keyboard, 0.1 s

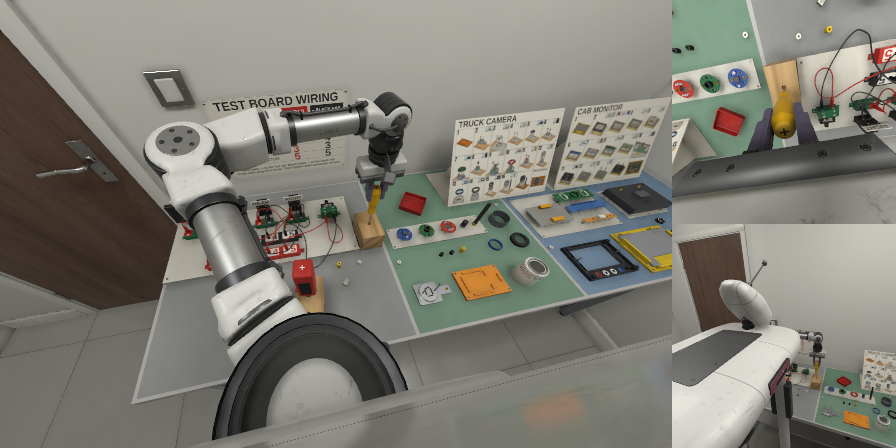R 107 450 449, 0 100 0, -97 0 -25, 27. Base. Head -11 52. Camera 654, 0 79 61, 100 0 0

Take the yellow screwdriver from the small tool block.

> a2 r14 w1 q1 x27
